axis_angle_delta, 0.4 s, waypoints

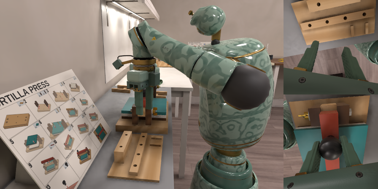R 426 150 160, 0 -1 -100, 99 16 0, 36. L 390 398 179, -1 0 -100, -42 -91 0, 44. Base. Camera 319 976 397, 13 -95 -29, -99 -13 -1

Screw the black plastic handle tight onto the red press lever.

right position: 0.1 0.0 -0.1; rotation: 0.12 0.01 -0.99 4.1; gripper: 2.6
left position: 0.0 0.0 0.0
base: 0.0 0.0 0.0
